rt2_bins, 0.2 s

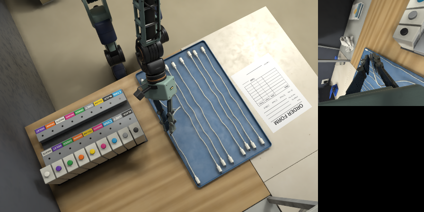R 671 -103 188, 73 -11 -68, -59 -62 -53, 12. Base. Camera 827 -225 1160, -23 12 -96, 45 89 0

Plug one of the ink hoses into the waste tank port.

0 104 118 142 149 134 110 255 128 128 128
